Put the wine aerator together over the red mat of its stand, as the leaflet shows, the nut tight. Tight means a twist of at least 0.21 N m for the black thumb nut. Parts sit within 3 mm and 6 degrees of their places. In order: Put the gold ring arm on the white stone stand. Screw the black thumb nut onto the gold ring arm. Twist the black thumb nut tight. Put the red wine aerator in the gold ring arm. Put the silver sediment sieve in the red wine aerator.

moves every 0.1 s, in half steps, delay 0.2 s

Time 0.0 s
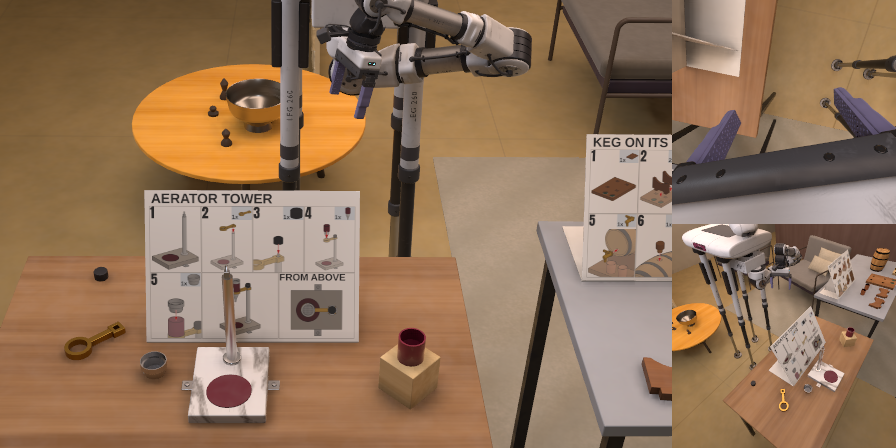C536 R506746698480597488457502590110e595728731

hold
R500496500
R500482500e500482500
R500466500e500466500
R500452500e500454500
R500448500e498452500
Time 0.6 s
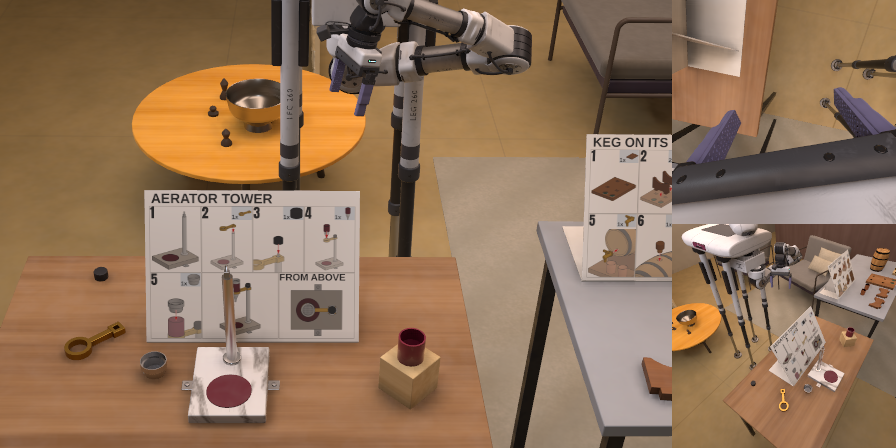C536 R506743698480597488457502590110e595727731

R500452500e498454500
R500460500e500460500
R500462500e500462500
R500462500e500462500
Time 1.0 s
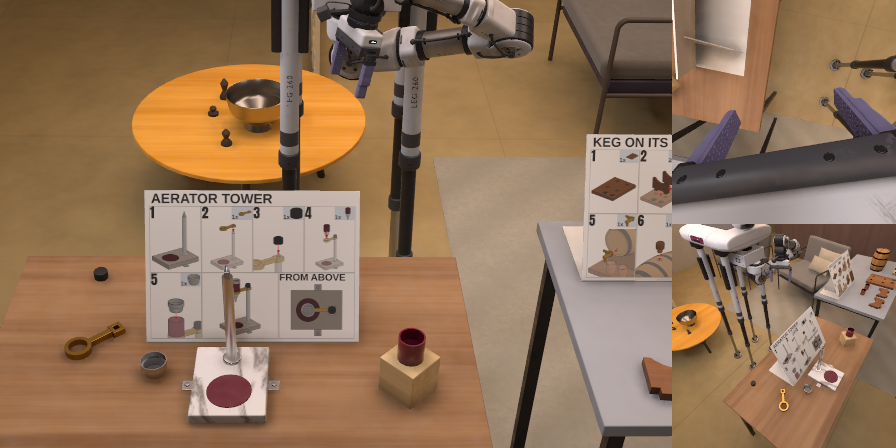C536 R506733698480597488457502590110e595717731

R500462500e500462500
R500472500e502466500
R500486500e502480500
hold
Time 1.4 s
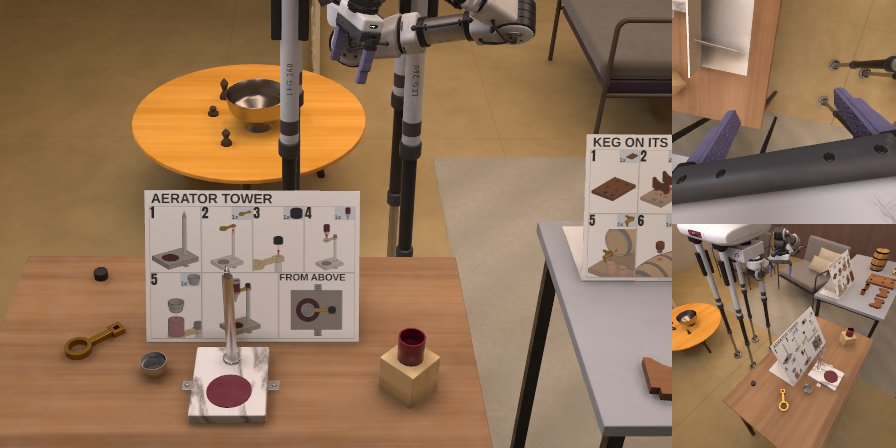C536 R506725698480597488457502590110e595709731

hold
hold
hold
B501500499
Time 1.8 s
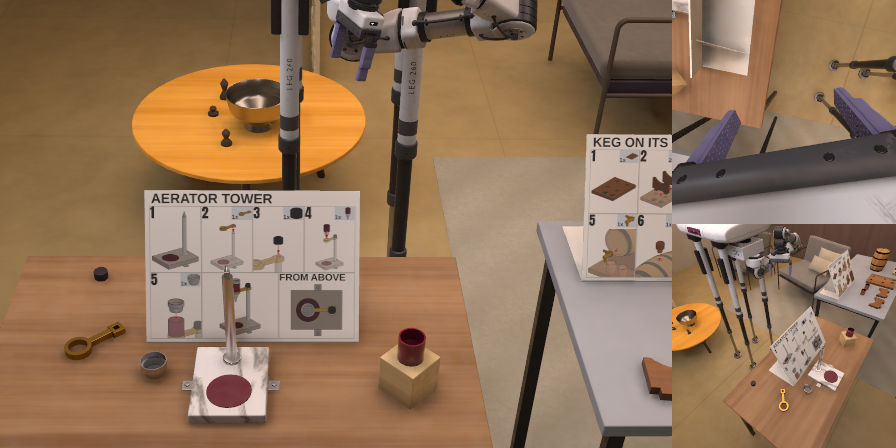C536 R507724698480597488456502590110e595706731

R500500500 B508496495
B520490486
B534483476
B545478468
B551474464
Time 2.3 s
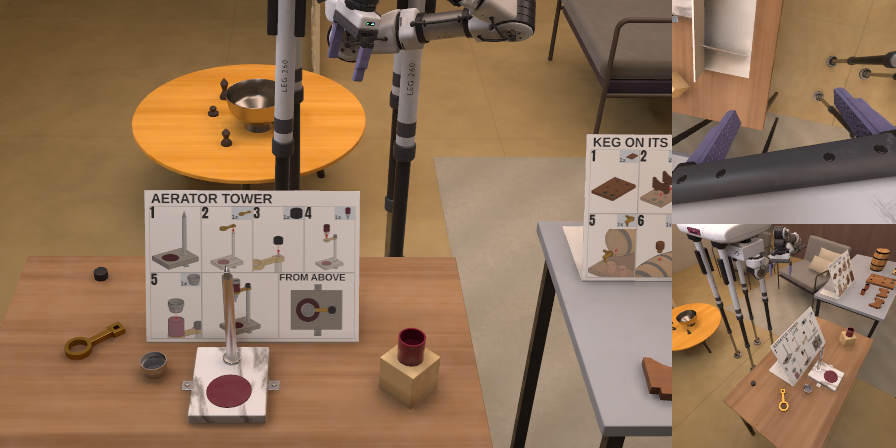C536 R503723696479597488458502591110e592706726

B552474464
B548476467
B539481473
B526487481
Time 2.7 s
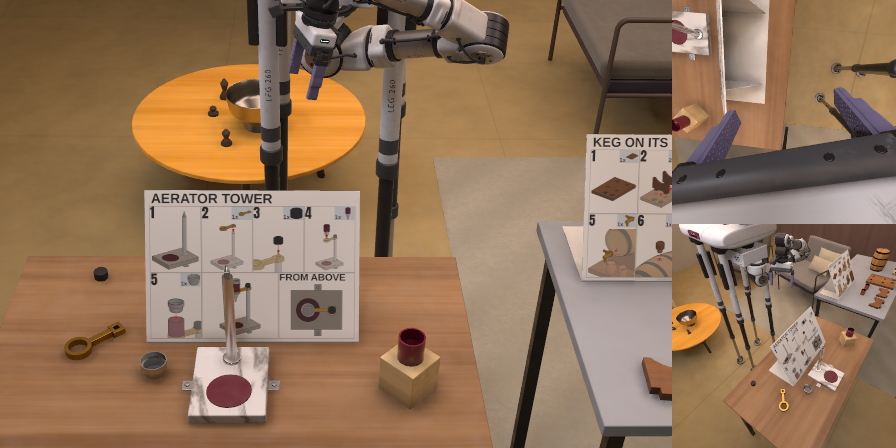C536 R481724676479597490467502594110e573706698

B511494491
hold
hold
hold
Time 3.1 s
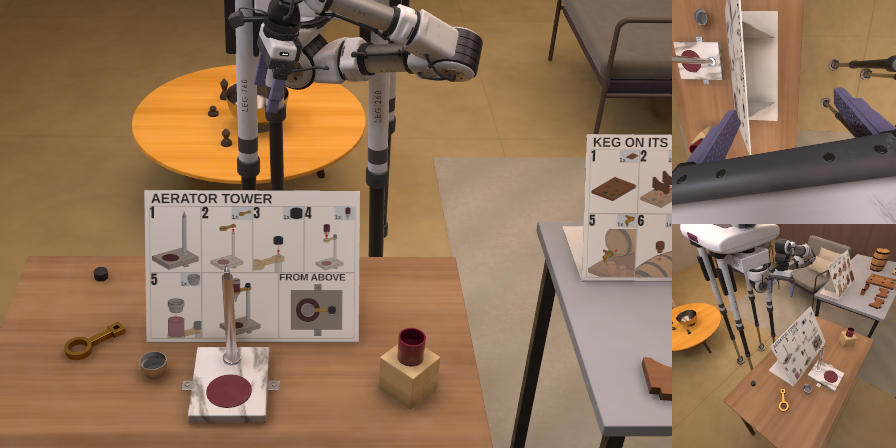C536 R466724665478597492473502596110e559706682

hold
hold
hold
R486496489500498500460
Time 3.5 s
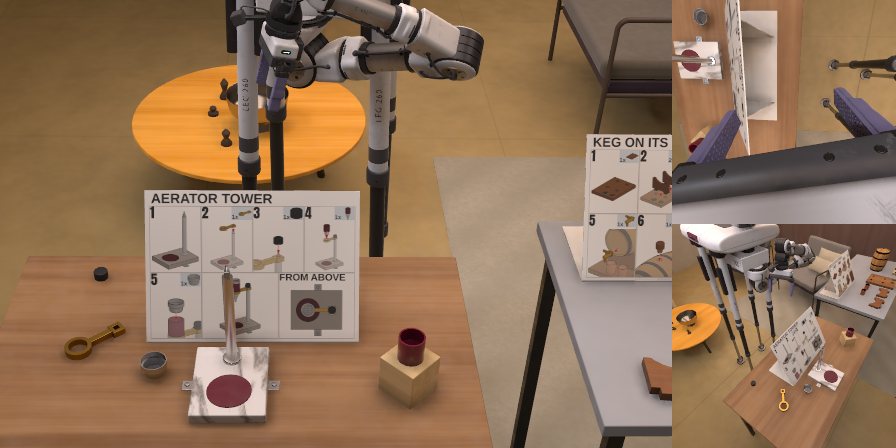C536 R467724666478597492473502596110e560706683

R466494473500498498460
R447494459500496498460
R432498449500494498500
R420506440501492496500
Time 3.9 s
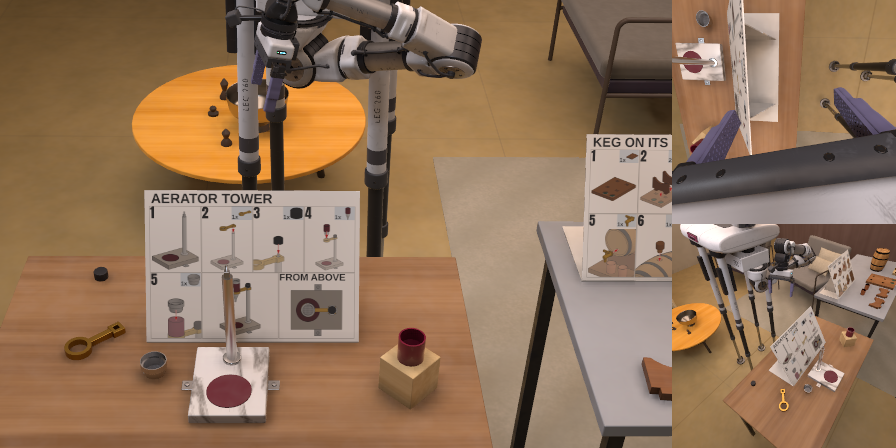C536 R464723664479597492472502596110e557703680

R413514435501492496460
R411524432501490496464e418488417
R413532433501490496500e415508413
R415542433501490496500e412526414
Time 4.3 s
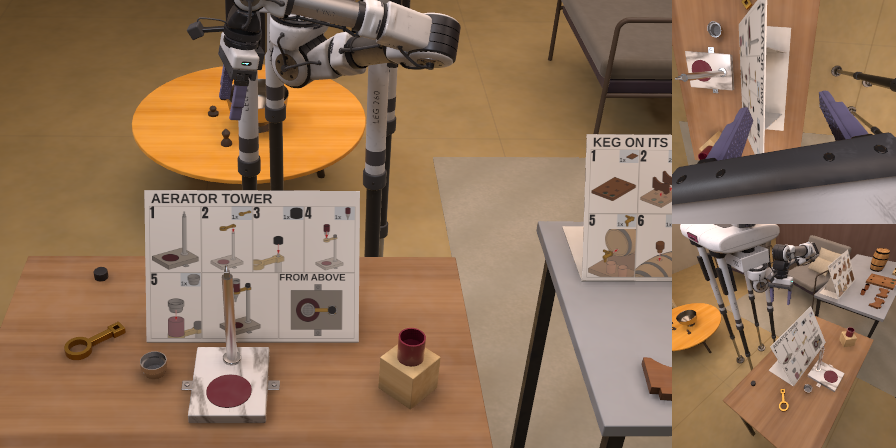C536 R448724652482598492467502595072e544692668

R416548435501488496500e414524429
R420556440501488496500
R424560441501488496500
R427568444503490496500
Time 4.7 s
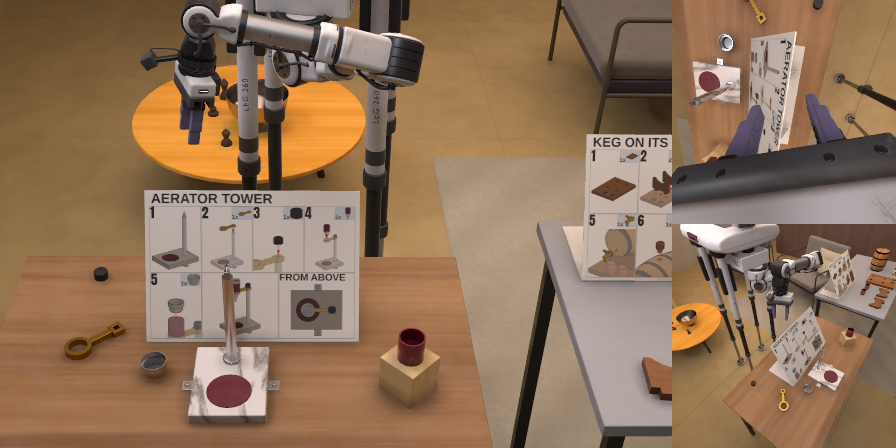C536 R431732638486599493460501592050e526696651

R431574446503490496500
R434582449503488496500
R439586454501488496500
R445592457501488496500
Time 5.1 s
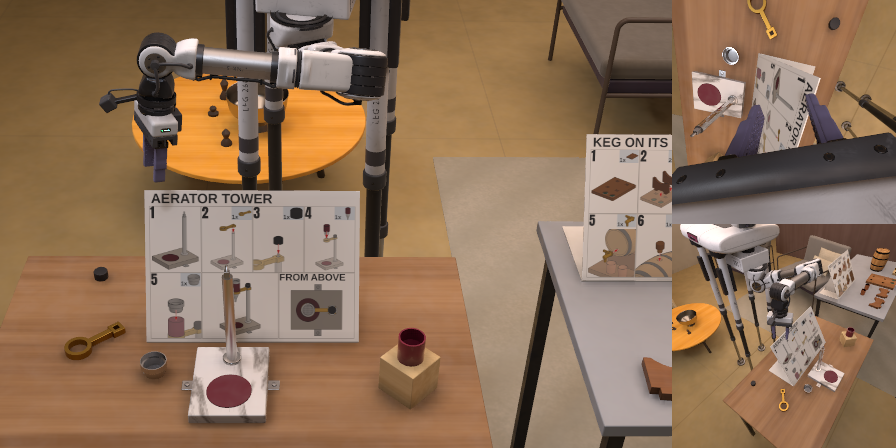C536 R415746626490599494454501589050e509699642

R450596462503488496500
R456600465503488496500
R459604470503490496500
R466608475503490496500
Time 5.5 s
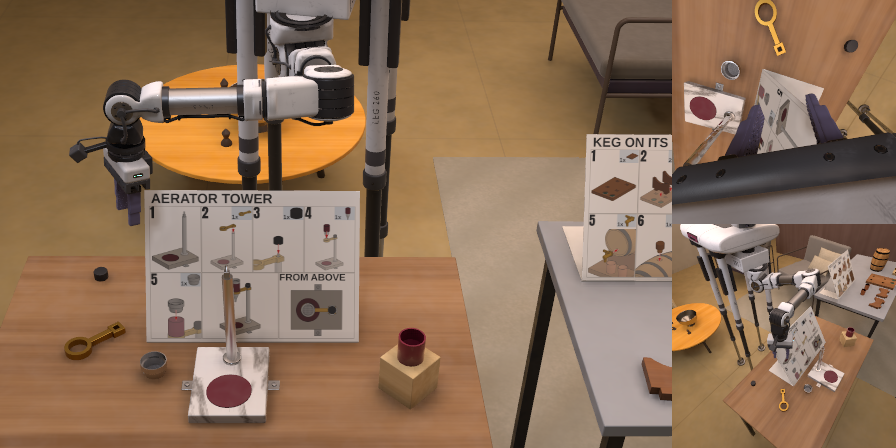C536 R404765617494600496446501584050e495707636

R471612478503490496500
R479614482503490496500
R484612487503492496500
R489602492502492498500
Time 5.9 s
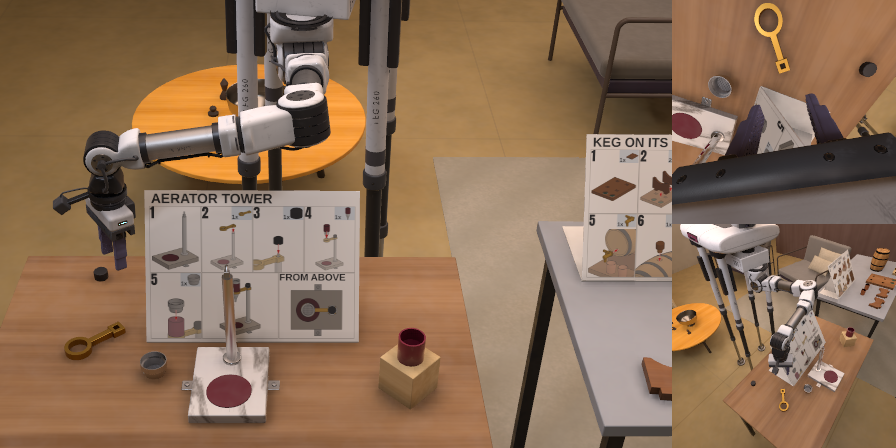C536 R396787612498600498440501580050e485718633

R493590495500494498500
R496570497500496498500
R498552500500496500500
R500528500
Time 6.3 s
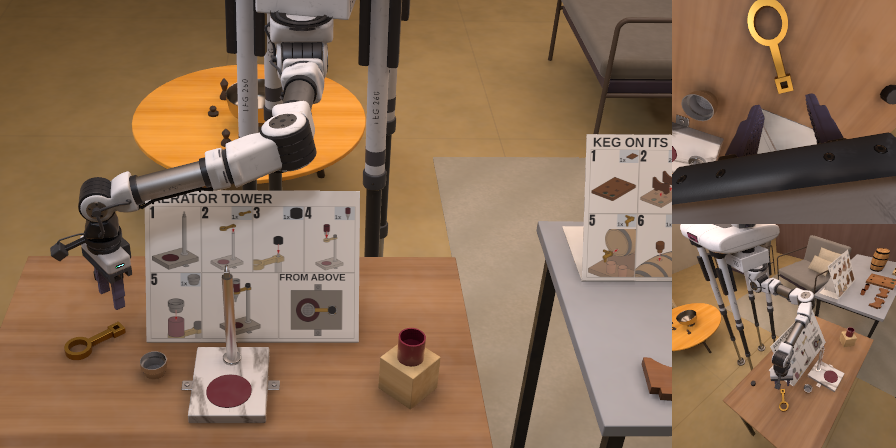C536 R394808610500600500435500576050e478729632

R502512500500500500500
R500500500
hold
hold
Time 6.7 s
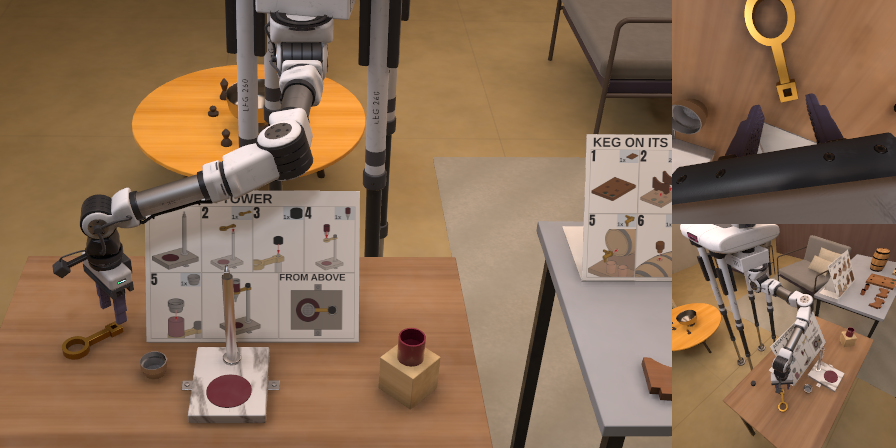C536 R394816609500600500434500575050e477733632

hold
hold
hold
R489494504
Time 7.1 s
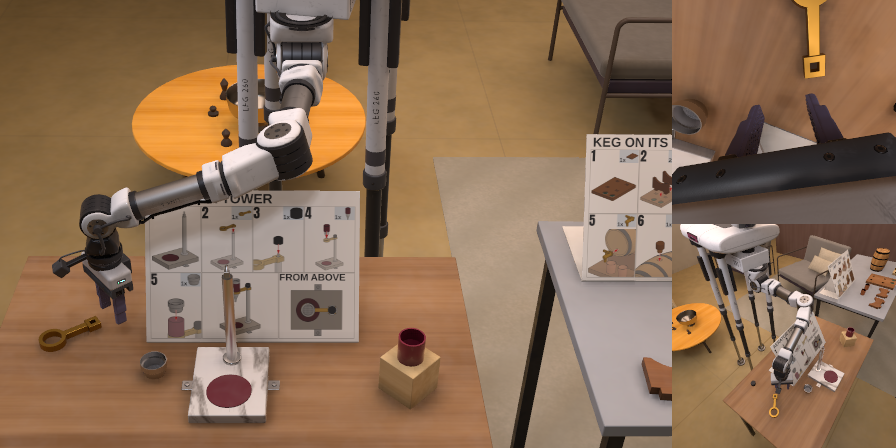C536 R394816609501600500434500575050e477733632

R476488510500502500500
R461484515500504500500
R452486517500504500500
R448496519500504500500
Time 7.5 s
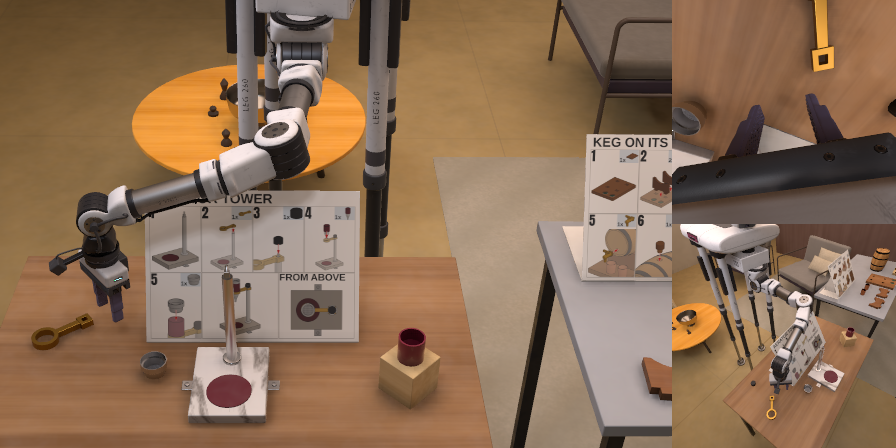C536 R391814610500600500435500576050e475732632

R450506519500504502500
R458514517500504502500
R470514511
R483510505
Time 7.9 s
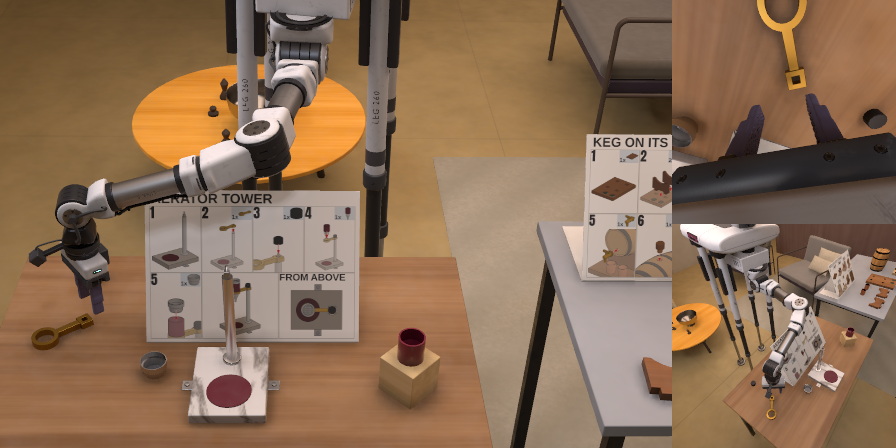C536 R381813614500600500437500578050e466733634

hold
hold
hold
hold
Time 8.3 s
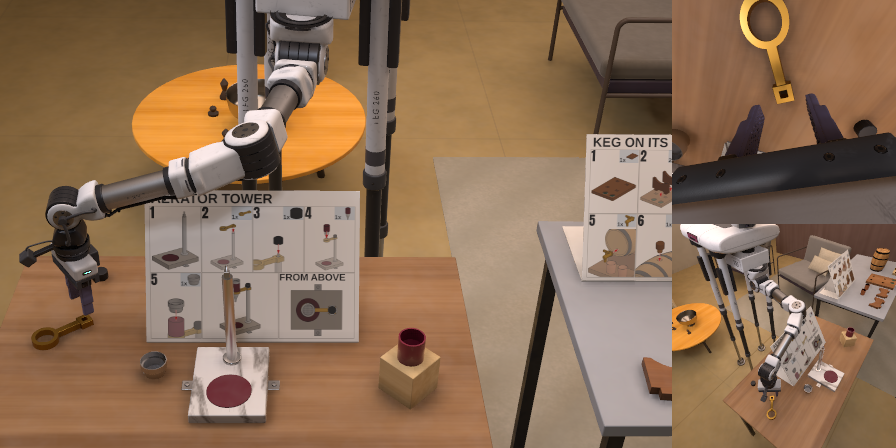C536 R377815615500600500438500578050e462734634

R500522500
R500544500
R500550500
R500540498500498500500
R500532500
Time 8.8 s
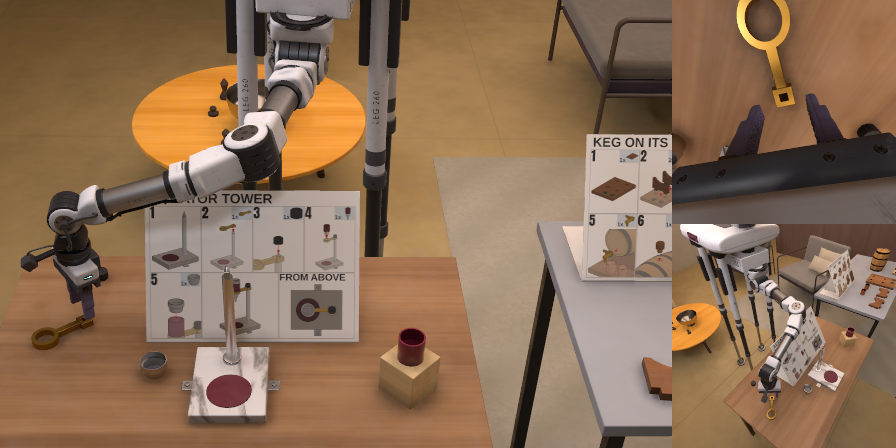C536 R377820616500600500438500578050e461737635

R500526502
R500514500
hold
hold
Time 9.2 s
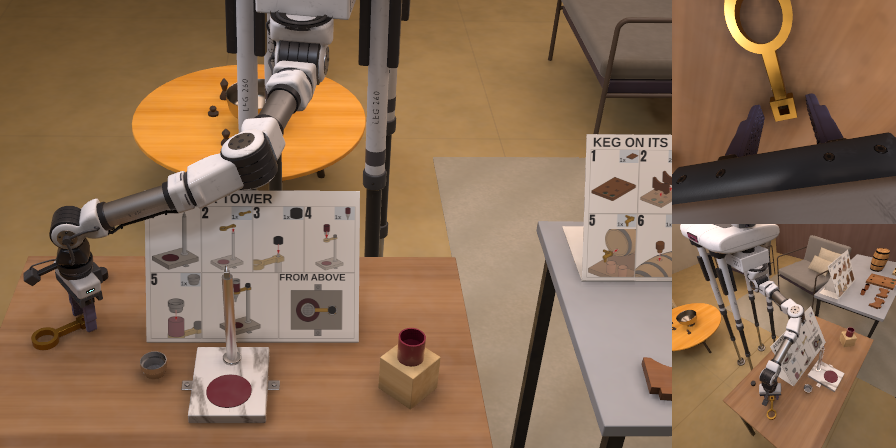C536 R377827616500600500437500578050e460741635

hold
R500500500500500500460
R500500500500500500460
R500500500500500500460
hold
R500500500500500500464
